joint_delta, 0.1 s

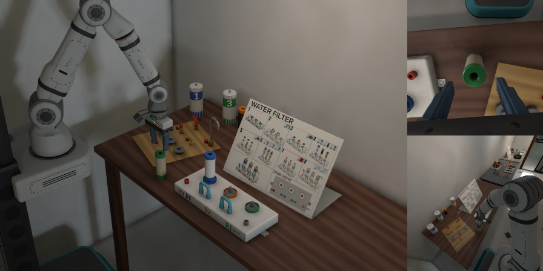R joints 25 25 131 0 24 -30, 412 -162 148, -1 0 -100, -10 100 0, 60. Torso joints 538. Base. Camera -561 -1768 1375, 50 68 -54, 81 -59 0

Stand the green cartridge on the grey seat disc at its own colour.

R501512500500488498500
